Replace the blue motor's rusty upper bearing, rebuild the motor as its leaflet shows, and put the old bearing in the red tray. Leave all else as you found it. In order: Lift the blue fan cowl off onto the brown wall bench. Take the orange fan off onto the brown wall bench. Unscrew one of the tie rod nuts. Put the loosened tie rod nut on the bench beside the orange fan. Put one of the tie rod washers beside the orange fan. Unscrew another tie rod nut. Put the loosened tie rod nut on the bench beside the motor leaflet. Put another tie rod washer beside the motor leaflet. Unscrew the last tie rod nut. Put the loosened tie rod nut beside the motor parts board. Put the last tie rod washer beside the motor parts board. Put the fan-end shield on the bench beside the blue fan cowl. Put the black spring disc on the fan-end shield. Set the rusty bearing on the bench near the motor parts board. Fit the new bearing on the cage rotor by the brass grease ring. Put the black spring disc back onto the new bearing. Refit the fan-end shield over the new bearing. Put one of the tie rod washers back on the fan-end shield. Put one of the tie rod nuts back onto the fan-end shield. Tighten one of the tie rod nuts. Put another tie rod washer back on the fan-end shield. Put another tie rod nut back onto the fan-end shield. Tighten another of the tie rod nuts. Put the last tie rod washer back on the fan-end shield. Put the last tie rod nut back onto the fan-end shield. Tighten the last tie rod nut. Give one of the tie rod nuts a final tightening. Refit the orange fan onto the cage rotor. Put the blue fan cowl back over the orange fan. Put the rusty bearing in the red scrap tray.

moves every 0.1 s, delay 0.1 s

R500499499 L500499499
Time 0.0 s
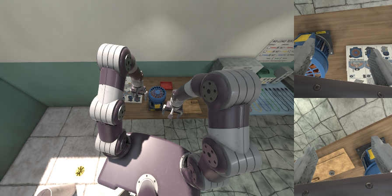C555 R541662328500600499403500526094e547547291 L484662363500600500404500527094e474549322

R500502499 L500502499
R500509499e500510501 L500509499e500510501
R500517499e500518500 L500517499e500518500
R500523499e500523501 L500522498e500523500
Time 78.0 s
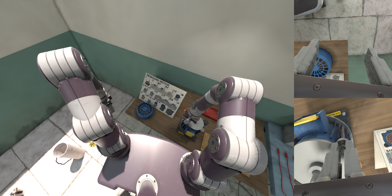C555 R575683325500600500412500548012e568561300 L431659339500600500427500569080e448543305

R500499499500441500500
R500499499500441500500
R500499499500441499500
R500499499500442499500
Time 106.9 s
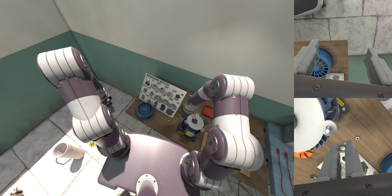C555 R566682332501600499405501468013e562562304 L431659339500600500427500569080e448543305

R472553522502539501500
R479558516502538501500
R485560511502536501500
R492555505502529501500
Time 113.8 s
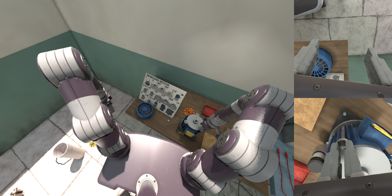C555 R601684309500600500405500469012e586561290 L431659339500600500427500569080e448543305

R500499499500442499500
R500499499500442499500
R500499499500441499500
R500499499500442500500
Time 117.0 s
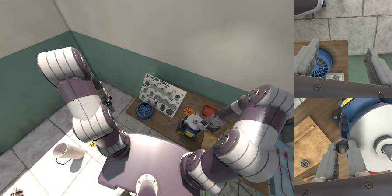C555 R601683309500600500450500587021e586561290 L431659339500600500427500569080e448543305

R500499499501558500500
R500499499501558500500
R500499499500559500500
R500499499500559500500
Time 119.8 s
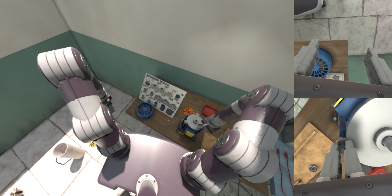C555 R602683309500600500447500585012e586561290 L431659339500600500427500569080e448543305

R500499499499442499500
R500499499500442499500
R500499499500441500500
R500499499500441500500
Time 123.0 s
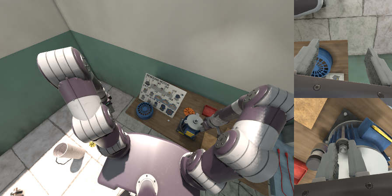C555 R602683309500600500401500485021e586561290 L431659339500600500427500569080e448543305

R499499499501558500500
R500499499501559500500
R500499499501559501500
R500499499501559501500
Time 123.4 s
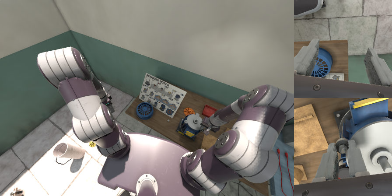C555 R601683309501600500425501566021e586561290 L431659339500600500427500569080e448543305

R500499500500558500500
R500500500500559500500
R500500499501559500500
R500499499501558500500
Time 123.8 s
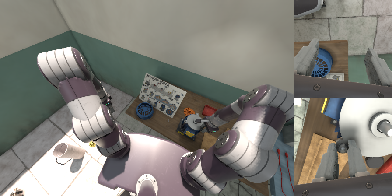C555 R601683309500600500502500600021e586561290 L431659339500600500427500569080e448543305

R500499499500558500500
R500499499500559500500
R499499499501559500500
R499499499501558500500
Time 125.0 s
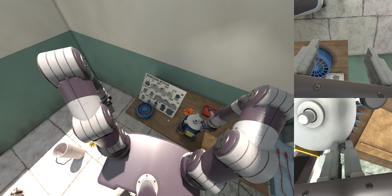C555 R601683309500600500600500504012e586561290 L431659339500600500427500569080e448543305

R500499499500496500500
R500499499500475500500
R500499499500454500500
R500499499500444500500
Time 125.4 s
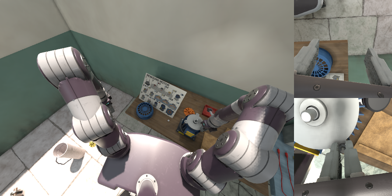C555 R602683309500600500598500519012e586561290 L431659339500600500427500569080e448543305

R500499499500442500500
R500499499500441500500
R500499499500441500500
R500499499500441500500
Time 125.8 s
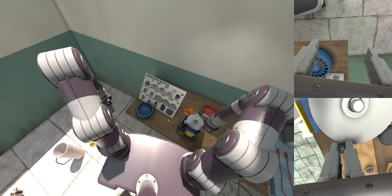C555 R601683309500600500551500586012e586561290 L431659339500600500427500569080e448543305

R500499499500441500500
R500499499500441499500
R500499499500441499500
R500499499500442500500
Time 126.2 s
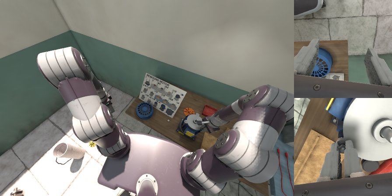C555 R601683309500600500466500594012e586561290 L431659339500600500427500569080e448543305

R500499499500442500500
R500499499499441500500
R500499499499441499500
R500499499500441500500
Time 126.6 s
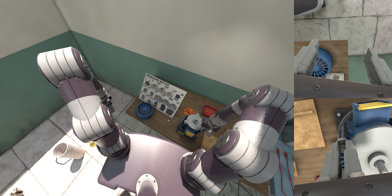C555 R601683309500600500406500535012e586561290 L431659339500600500427500569080e448543305

R500499499500441500500
R500499499500442499500
R499499499500442499500
R499499499500442499500
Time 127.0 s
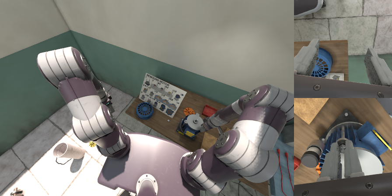C555 R602683309500600500413500450012e586561290 L431659339500600500427500569080e448543305

R499499499500441499500
R499499499500441500500
R499499499500441500500
R499499499500441500500
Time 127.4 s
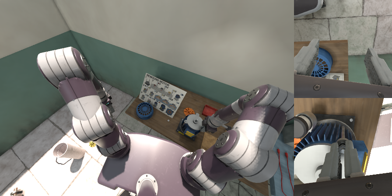C555 R601683309500600500482500402012e586561290 L431659339500600500427500569080e448543305

R499499499500446500500
R499499499500466500500
R499499499500487500500
hold
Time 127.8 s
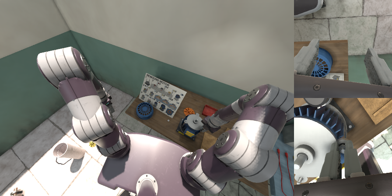C555 R601683309500600500552500415012e586561290 L431659339500600500427500569080e448543305

hold
R499499499500501500515
R499499499500500500509
hold
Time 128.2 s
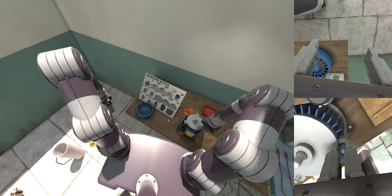C555 R601683309500600500553500416024e586561290 L431659339500600500427500569080e448543305

hold
R501499499500505500500
R501499499500525500500
R500500499501546500500
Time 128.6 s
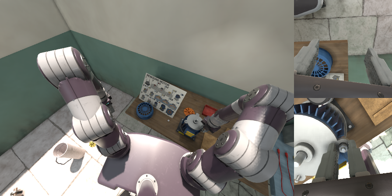C555 R601683309500600500552500414021e586561290 L431659339500600500427500569080e448543305

R499500499501556500500
R500499499500558500500
R500499499500558500500
R500499499500559500500
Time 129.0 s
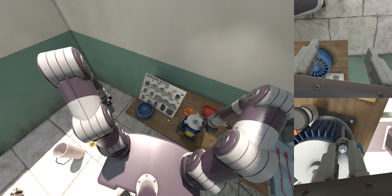C555 R602683309500600500478500402021e586561290 L431659339500600500427500569080e448543305

R500499499500559500500
R500499499500559500500
R499500499501558500500
R500500499501559500500
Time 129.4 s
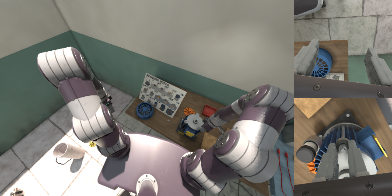C555 R602683309500600500411500454021e586560290 L431659339500600500427500569080e448543305

R500499499500559501500
R500499499500558501500
R500499499501558500500
R500500499501559500500
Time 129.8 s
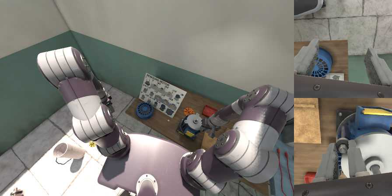C555 R601683309500600500408500538021e586561290 L431659339500600500427500569080e448543305

R500499499500559500500
R500499500500559500500
R500499500501558500500
R499500499501559500500
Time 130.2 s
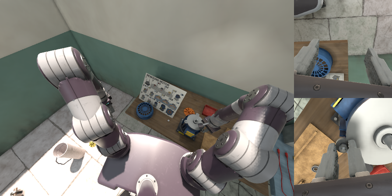C555 R602683309500600500470501595021e586561290 L431659339500600500427500569080e448543305

R499500499501559501500
R500499499500558501500
R500499499500559500500
R500499499500559500500
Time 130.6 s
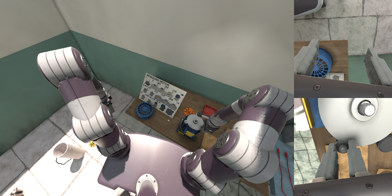C555 R601683309500600500554500584021e586561290 L431659339500600500427500569080e448543305

R500499499501559500500
R500499499501554500500
R500500499500534500500
R500500499500513500500
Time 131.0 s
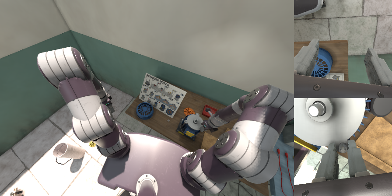C555 R602683309500600500599500515021e586561290 L431659339500600500427500569080e448543305

hold
hold
R500499499500499500479
hold
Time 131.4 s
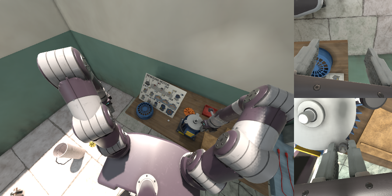C555 R602683309500600500600500504021e586561290 L431659339500600500427500569080e448543305

hold
hold
R500499499500496499500
R500499499500476499500
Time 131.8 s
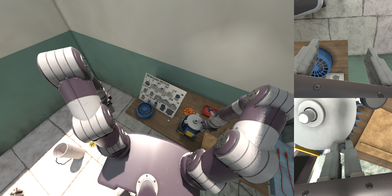C555 R602683309500600500600500505012e586561290 L431659339500600500427500569080e448543305

R500499499500454500500
R500499499500444500500
R499499499500442500500
R499499499500441500500
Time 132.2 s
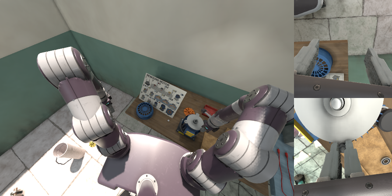C555 R602683309500600500576500565012e586561290 L431659339500600500427500569080e448543305

R499499499500441500500
R499499499499442499500
R499499499500442499500
R499499499500441500500
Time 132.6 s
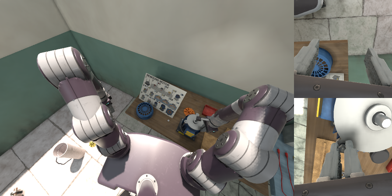C555 R601683309501600500498500600012e586561290 L431659339500600500427500569080e448543305

R499499499499441500500
R499499499499442500500
R500499499500442500500
R500499499500441500500
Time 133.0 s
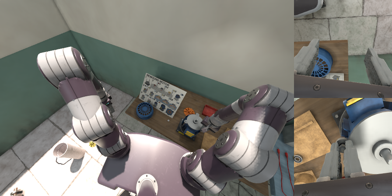C555 R601683309500600500422500563012e586561290 L431659339500600500427500569080e448543305

R500499499499441499500
R500499499500442499500
R500499499500441500500
R500499499500441500500
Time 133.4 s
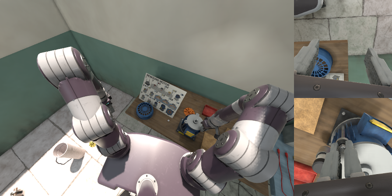C555 R601683309500600500402500482012e586560290 L431659339500600500427500569080e448543305

R500499499500441499500
R500499499500442499500
R500499499500441499500
R500499499500441499500
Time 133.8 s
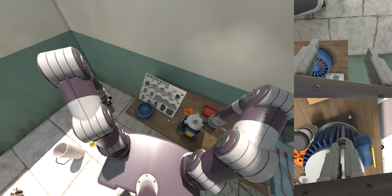C555 R601683309500600500451500413012e586560290 L431659339500600500427500569080e448543305

R500499499500442499500
R500499499500442500500
R500499499500445500500
R500499499500465499500
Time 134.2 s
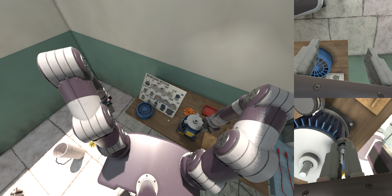C555 R601683309500600500535500406012e586560290 L431659339500600500427500569080e448543305

hold
R500499499500498500500
hold
hold
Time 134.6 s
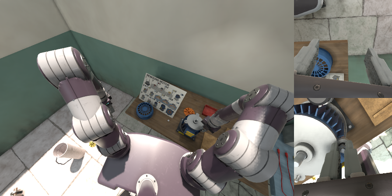C555 R601683309500600500554500416012e586560290 L431659339500600500427500569080e448543305

R500499499500500500514
R500499499500500500509
hold
hold
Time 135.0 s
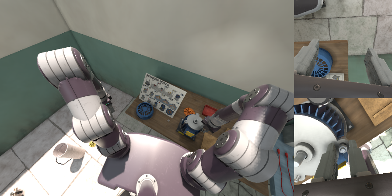C555 R602683309500600500554500416021e586560290 L431659339500600500427500569080e448543305

R499499499500504500500
R499499499500525500500
R500499499500546500500
R500500499501557500500
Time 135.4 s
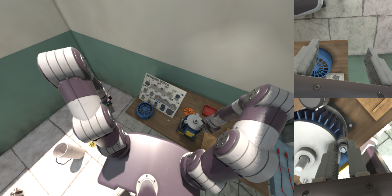C555 R601682309500600500531500405021e586560290 L431659339500600500427500569080e448543305

R500500499501558500500
R500499499500558500500
R500499499500559500500
R500500499500559500500
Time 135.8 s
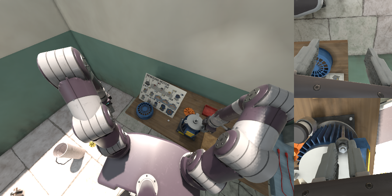C555 R602682309500600500448500414021e586560290 L431659339500600500427500569080e448543305

R500500499500559501500
R500499499501559501500
R500499499501559500500
R499499499500558500500
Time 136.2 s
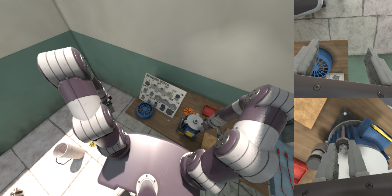C555 R602683309500600500401500485021e586560290 L431659339500600500427500569080e448543305

R499499499500559500500
R500499499500559500500
R500500499500558501500
R500500499501558501500
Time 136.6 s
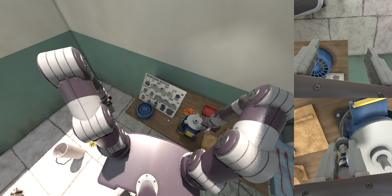C555 R602682309500600500425501566021e586560290 L431659339500600500427500569080e448543305

R500499499501559500500
R500499499500559500500
R500499499500558500500
R500499499501558500500
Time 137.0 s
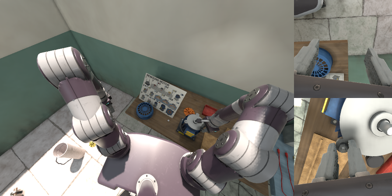C555 R602683309500600500502500600021e586560290 L431659339500600500427500569080e448543305

R500499500501559500500
R499500499500559500500
R499500499500559500500
R500499499501558500500
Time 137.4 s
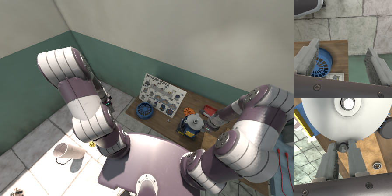C555 R601683309500600500578500562021e586560290 L431659339500600500427500569080e448543305

R500499499501554500500
R500499499500534500500
R500499499500513500500
hold
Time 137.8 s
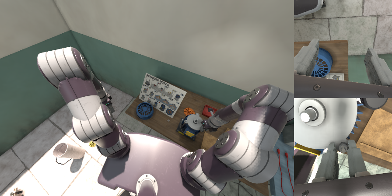C555 R601682309500600500600500504021e586560290 L431659339500600500427500569080e448543305

hold
R500500499500499500479
hold
hold
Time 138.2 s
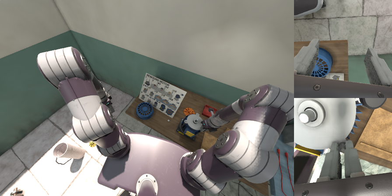C555 R602682309500600500600500504012e586560290 L431659339500600500427500569080e448543305

hold
R500500499500496500500
R500500499500476500500
R500499499500454500500
R499499499500443500500
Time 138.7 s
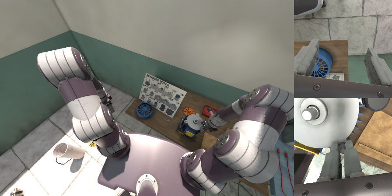C555 R602682309500600500598500519012e586560290 L431659339500600500427500569080e448543305

R499499499500442500500
R499499499500442500500
R499499499499442500500
R499499499499441500500
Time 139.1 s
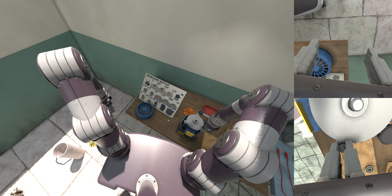C555 R601682309500600500551500586012e585560290 L431659339500600500427500569080e448543305

R499499499500441500500
R499499499500441500500
R499499499499441500500
R499498499499441499500
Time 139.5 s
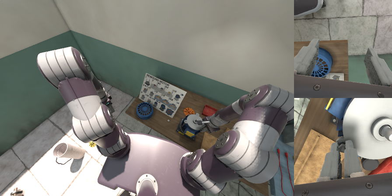C555 R601682309500600500467500594012e585560290 L431659339500600500427500569080e448543305

R499498499500441499500
R499498499500441500500
R499498499499441500500
R499498499499441500500
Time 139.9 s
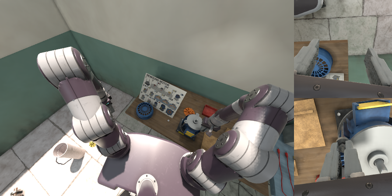C555 R601682309500600500406500535012e585560290 L431659339500600500427500569080e448543305

R500498499500441500500
R500498499500442499500
R500498499500442499500
R500498499500441500500
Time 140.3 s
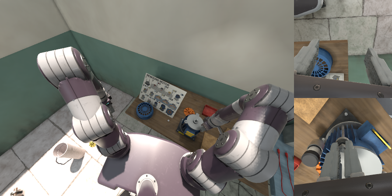C555 R601682309500600500413500450012e586560290 L431659339500600500427500569080e448543305

R500497499500442500500
R500497499500442499500
R500497499500441499500
R500497499500441500500
